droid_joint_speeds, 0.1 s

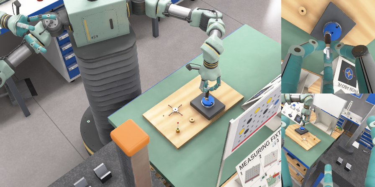R joints 53 59 41 142 -93 102 -79, 266 -255 483, 65 75 -7, 74 -65 -17, 142, tips 0 -82 147, 71 41 147, -71 41 147. L joints 85 50 -69 83 -147 136 158, 543 359 172, 0 0 -100, -100 6 0, 12, tips 0 13 146, 12 -7 146, -12 -7 146. Torso joints 396. Base. Camera 1440 -166 1370, -62 15 -77, 31 95 -7

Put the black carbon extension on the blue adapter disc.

[0.00, 0.00, 0.00, 0.00, 0.00, 0.00, 0.00, 0.00, 0.000, 0.000, 0.000, 0.000, 0.000, 0.000, 0.000, 0.000, 0.000, -0.05, 0.03, 0.04, 0.01, -0.02, 0.00, 0.13, 1.00, 0.000, 0.000, 0.000, 0.000, 0.000, 0.000, 0.000, 0.000, 0.000, 0.000, 0.000, 0.000, 0.00]
